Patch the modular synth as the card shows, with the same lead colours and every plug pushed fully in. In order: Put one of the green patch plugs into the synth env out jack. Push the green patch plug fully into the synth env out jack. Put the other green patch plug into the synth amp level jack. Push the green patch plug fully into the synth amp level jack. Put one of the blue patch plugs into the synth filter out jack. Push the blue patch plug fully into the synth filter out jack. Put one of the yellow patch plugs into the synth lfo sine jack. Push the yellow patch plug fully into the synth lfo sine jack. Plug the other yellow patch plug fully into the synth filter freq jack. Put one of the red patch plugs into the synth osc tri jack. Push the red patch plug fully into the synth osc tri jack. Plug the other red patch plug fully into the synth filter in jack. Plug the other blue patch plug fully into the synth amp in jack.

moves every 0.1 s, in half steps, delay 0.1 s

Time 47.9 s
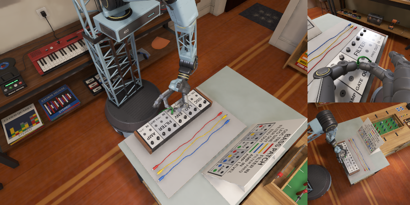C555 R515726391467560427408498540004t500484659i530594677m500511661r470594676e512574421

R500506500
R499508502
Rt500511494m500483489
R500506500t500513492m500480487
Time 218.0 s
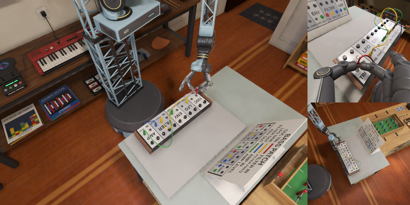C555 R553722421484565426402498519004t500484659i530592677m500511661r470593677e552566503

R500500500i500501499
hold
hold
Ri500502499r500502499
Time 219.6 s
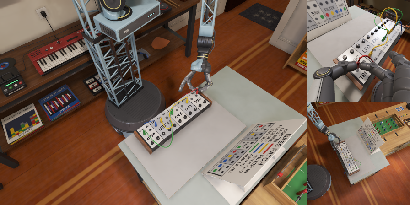C555 R553722421484565426402498519004t500484659i530594676m500511661r470594676e552566503

hold
hold
hold
R500502500
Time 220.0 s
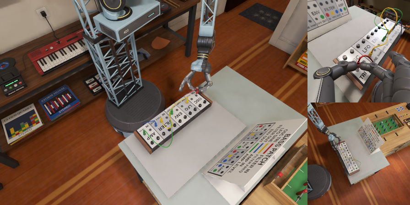C555 R553722421484565426402498519004t500484659i530594676m500511661r470594676e552566503

R499510502
R501516504
R501516504
R501512502
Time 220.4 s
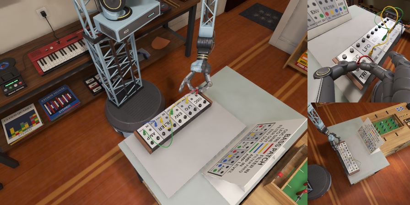C555 R553724421484565426402498519004t500484659i530594676m500511661r470594676e553568503

hold
hold
hold
R500502500
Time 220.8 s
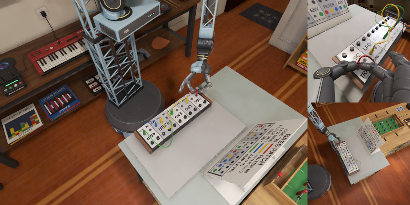C555 R553725422484565426402498519004t500484659i530594676m500511661r470594676e553569503

R502504501498500501500
R501506502496500501500
R501506502496500501500
R499506502494500500500
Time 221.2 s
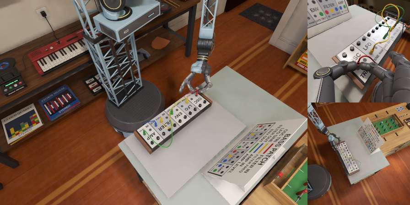C555 R553726422484564425402498519004t500484659i530594676m500511661r470594676e555571505

R499506502494500500500t500510494i500501500m500483489
R499506502t500512493m500481487
Rt500514491m500478485
Rt500515490m500476483
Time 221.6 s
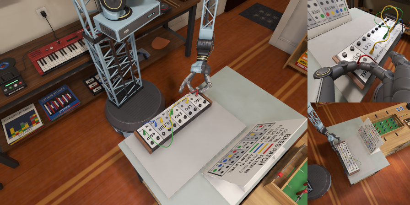C555 R553726422484561423402499519004t500484659i530595676m500511661r470594676e556573506

Rt500517489m500473481
Rt500518488m500471479
Rm500471478
hold
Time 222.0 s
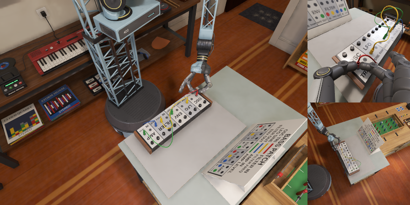C555 R553726422484562423402499519004t500484659i530595676m500511661r470594676e556573506

hold
R500504500499500502500
R500506500498500501500
R499506502496500501500
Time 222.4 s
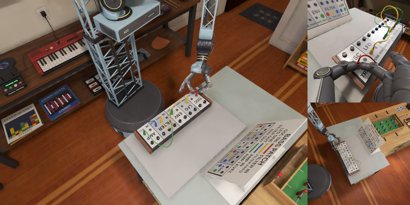C555 R553726422483561423402498520004t500484659i530595676m500511661r470594676e556574507

R498506501
hold
hold
hold
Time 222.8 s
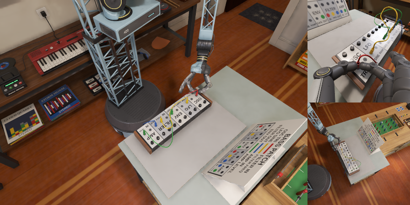C555 R553727422483560421402498519004t500484659i530595676m500511661r470594676e556575508

Rt500516489m500475482
Rt500507496m500488494
Rt500499500m500499500
Rm500501500
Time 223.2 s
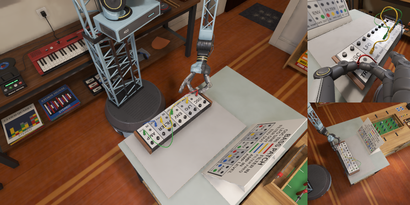C555 R553727422483560421402498519004t500484659i530595676m500511661r470594676e556575508

R500502500t500499500
Rt500498500m500502500
Rt500497500m500503500
Rt500494500i500507497m500507500r500507497
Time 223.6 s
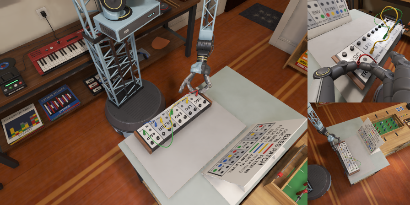C555 R553727422483560422402498520006t500483659i530595676m500513661r470594676e557575508

Rt500497499i500518490m500506499r500518490
Ri500520489m500504499r500520489
Ri500517488r500518488
Ri500513490r500513490
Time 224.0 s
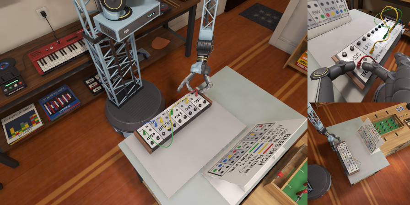C555 R553727422483560422402498520016t500479658i530613666m500518660r470613666e557575508

Ri500509493r500505495
R498500499502502501500i500506495m500499500r500504497
R499502498504504499500
R499504496507504498500i500501499r500505496
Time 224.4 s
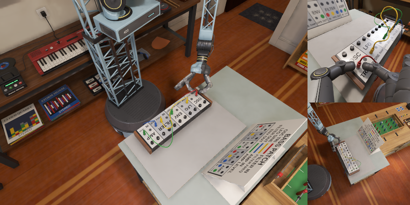C555 R553727422483560422402498520016t500479658i530623658m500518660r470617663e556575506

R499504496509504497500i500501499r500505496
R499502498509504497500r500505495
R499502498507506498500
R499502498507506498500r500504496
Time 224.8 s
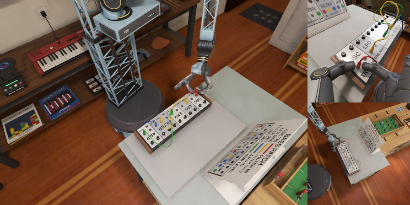C555 R553728422482565426403499523015t500479658i530624657m500518660r470621660e555572502

R501504498507504498500r500503497
R499502498507504496500r500503497
R499502498507506496500
R499502498509506497500r500503497
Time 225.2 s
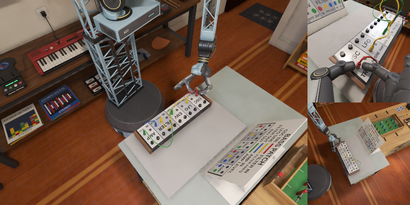C555 R553729421480569430404500527015t500479658i530624657m500518660r470619662e553570498

R499504496509504498500r500503497
R499502496507504498500r500503497
Rr500503497
R500502500502502499500
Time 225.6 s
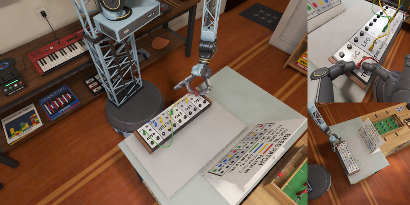C555 R552729421479572434405500530015t500479658i530624657m500518660r470617664e552568494

hold
hold
hold
Rt500502500m500498500r500509492
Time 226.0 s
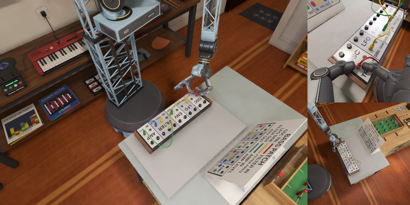C555 R553730421479573435405500530015t500479658i530624657m500518660r470616665e552568493

Rt500505500m500495500
hold
Rt500504500m500495500
Rt500500499m500498499
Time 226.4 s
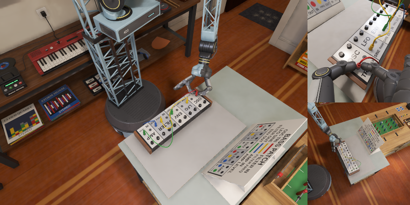C555 R552730421479573435405500530009t500483658i530624657m500515660r470620661e552568493

Rt500506496i500496504m500487493r500502498
Rt500513492i500493506m500478485r500498501
Rt500516490i500493506m500474482r500495504
R500498500i500492506r500494504
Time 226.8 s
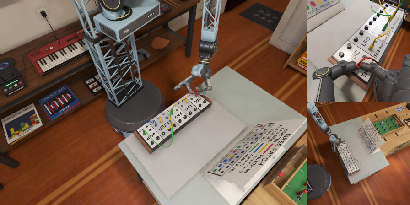C555 R552730421479573435405500530005t500484657i530620661m500512659r470616664e552568493

Rt500517490i500492506m500474483r500496503
Ri500492506r500498502
R500504500i500492505
R498508499i500492505r500499500
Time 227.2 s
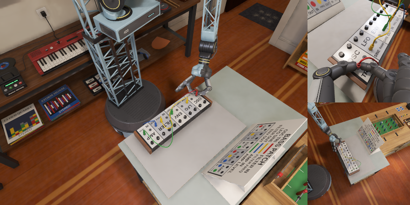C555 R552730421479573435405500530005t500484657i530611668m500512660r470609670e552568493

R498512499i500493504r500498501
R498516499i500493504r500496502
R498518499i500494503r500495503
R498520499
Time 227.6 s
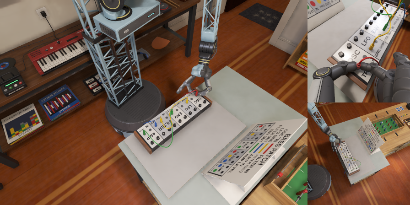C555 R552731421479573435405500530005t500484657i530602673m500513659r470606671e553570494

R498522499i500496502m500473482r500495503
R498520499
Ri500496501r500498501
R498516499
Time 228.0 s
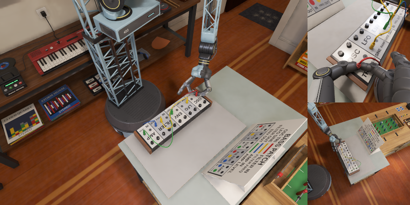C555 R553732421479573435405500531005t500484657i530597675m500513659r470601674e553571493

R498508499
R498502499
R498502499i500500501r500499500
hold
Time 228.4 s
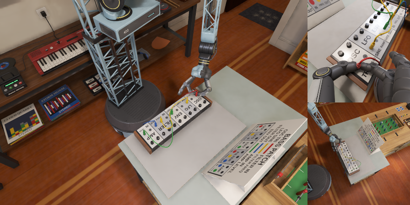C555 R553732421479573435405500530005t500484657i530595676m500512659r470600674e553570493

R498502499
Ri500499500r500497501
hold
Rr500496501
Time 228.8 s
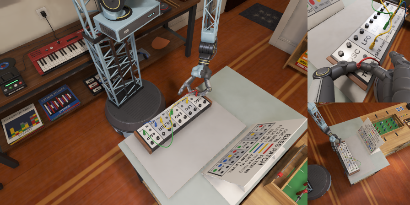C555 R553732421479573435405500530005t500484657i530594677m500512659r470597675e553570494

hold
hold
hold
hold
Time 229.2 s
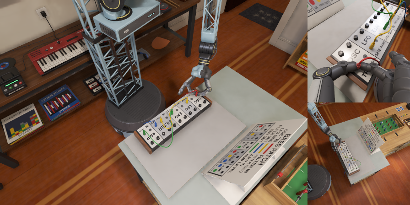C555 R553732421479573435405500530005t500484657i530594676m500512659r470594676e553570494

hold
hold
hold
hold
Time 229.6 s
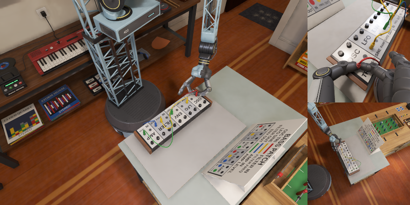C555 R553732421479573435405500530005t500484657i530594676m500512659r470594676e553570494

hold
hold
hold
hold
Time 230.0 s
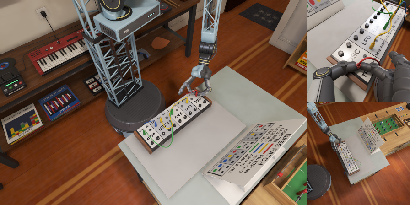C555 R553732421479573435405500530005t500484657i530594676m500512659r470594676e553570494

hold
hold
hold
hold
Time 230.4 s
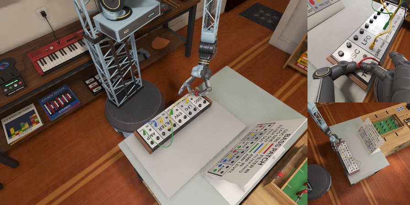C555 R553732421479573435405500530005t500484657i530594676m500512659r470594676e553570494

hold
hold
hold
hold
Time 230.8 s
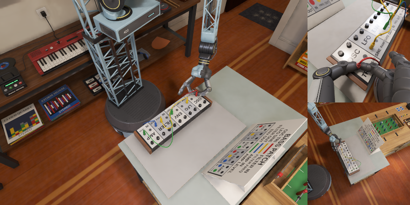C555 R553732421479573435405500530005t500484657i530594676m500512659r470594676e553570494

hold
hold
hold
hold
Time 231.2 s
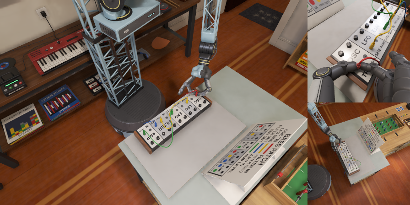C555 R553732421479573435405500530005t500484657i530594676m500512659r470594676e553570494

hold
hold
hold
hold
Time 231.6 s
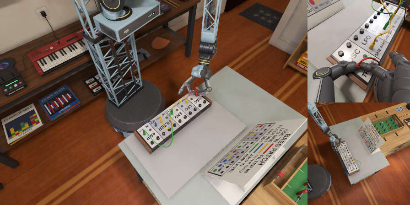C555 R553732421479573435405500530005t500484657i530594676m500512659r470594676e553570494

hold
hold
hold
hold
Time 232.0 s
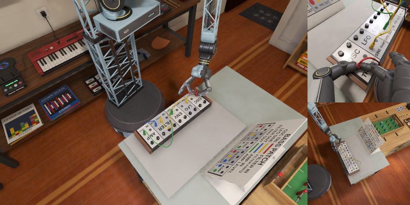C555 R553732421479573435405500530005t500484657i530594676m500512659r470594676e553570494

hold
hold
hold
hold
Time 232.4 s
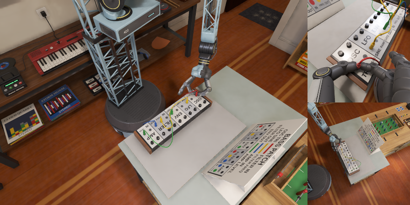C555 R553732421479573435405500530005t500484657i530594676m500512659r470594676e553570494

hold
hold
hold
hold
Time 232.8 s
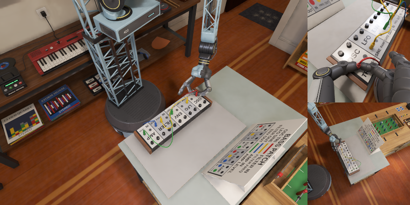C555 R553732421479573435405500530005t500484657i530594676m500512659r470594676e553570494

hold
hold
hold
hold
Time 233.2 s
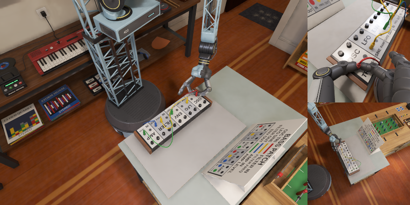C555 R553732421479573435405500530005t500484657i530594676m500512659r470594676e553570494

hold
hold
hold
hold
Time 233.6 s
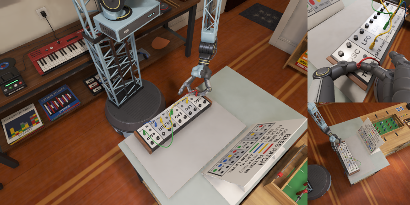C555 R553732421479573435405500530005t500484657i530594676m500512659r470594676e553570494

hold
hold
hold
hold
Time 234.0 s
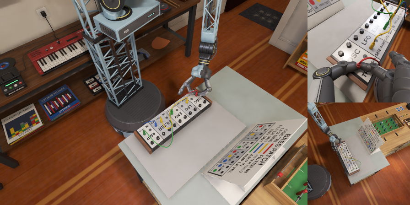C555 R553732421479573435405500530005t500484657i530594676m500512659r470594676e553570494

hold
hold
hold
hold
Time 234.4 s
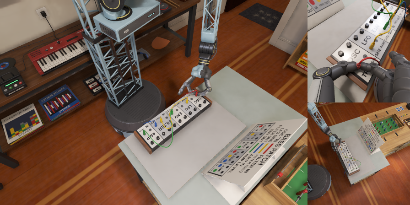C555 R553732421479573435405500530005t500484657i530594676m500512659r470594676e553570494

hold
hold
hold
hold
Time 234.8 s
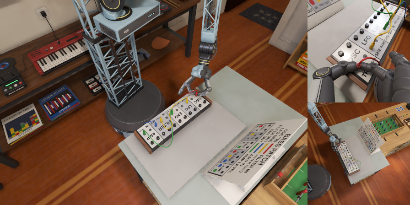C555 R553732421479573435405500530005t500484657i530594676m500512659r470594676e553570494

hold
hold
hold
hold
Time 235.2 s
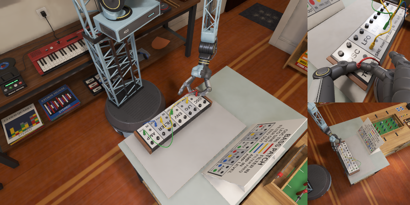C555 R553732421479573435405500530005t500484657i530594676m500512659r470594676e553570494

hold
hold
hold
hold
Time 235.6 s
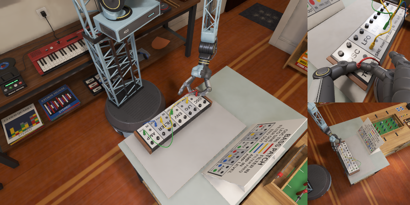C555 R553732421479573435405500530005t500484657i530594676m500512659r470594676e553570494

hold
hold
hold
hold
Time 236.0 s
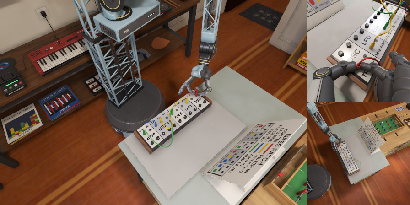C555 R553732421479573435405500530005t500484657i530594676m500512659r470594676e553570494

hold
hold
hold
hold
